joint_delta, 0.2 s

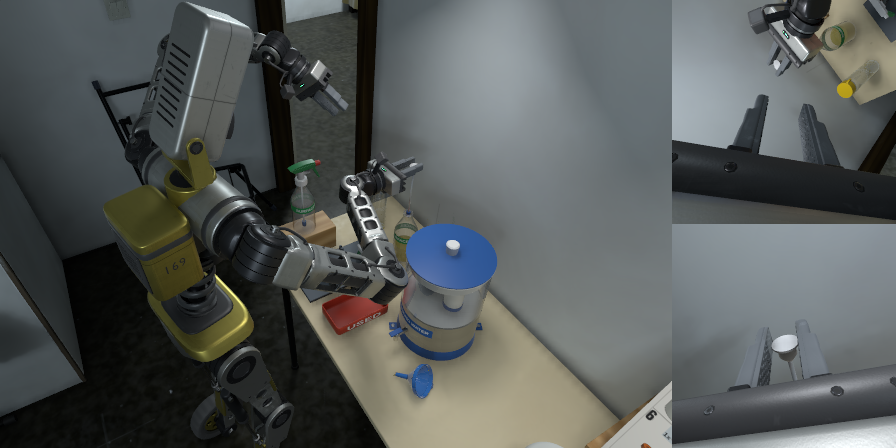R joints 53 24 -68 97 -30 -74 82, 622 -111 361, 99 -17 -1, -17 -99 1, 25. L joints 122 41 -94 107 -78 57 86, 472 34 532, 47 -54 -70, -8 77 -64, 32. Torso joints 485. Base. Camera -265 -782 1151, 49 55 -68, 74 -67 -1

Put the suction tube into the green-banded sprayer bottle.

R470494490468459521538497 B500500500
